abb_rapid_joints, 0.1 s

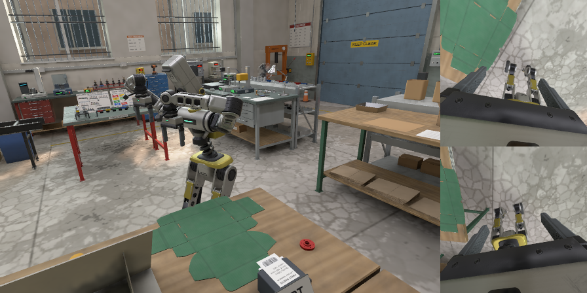R joints 144 36 -104 106 -43 98 -112, 320 -124 1220, 0 0 -100, 0 -100 0, 110. L joints 129 44 -100 108 -58 98 -115, 370 164 1156, 0 0 -100, 0 -100 0, 110. Torso joints 421. Base. Camera 1110 1093 1541, -71 -62 -34, -64 77 -5
T_ROB_R: MoveAbsJ [144.4,36.0,-103.5,106.3,-43.1,97.5,-111.9], vmax, fine, tool0;
T_ROB_R: g_MoveTo 110.0;
T_ROB_L: MoveAbsJ [128.5,43.7,-99.5,108.3,-58.3,97.9,-115.5], vmax, fine, tool0;
T_ROB_L: g_MoveTo 110.0;
Set_torso [420.9];
Set_base [0.0,0.0,0.0];

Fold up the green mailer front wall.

T_ROB_R: MoveAbsJ [144.5,36.1,-103.5,106.5,-43.0,97.5,-111.8], vmax, fine, tool0;
T_ROB_L: MoveAbsJ [128.6,43.6,-99.5,108.5,-58.2,97.8,-115.2], vmax, fine, tool0;
Set_base [23.3,0.5,3.7];
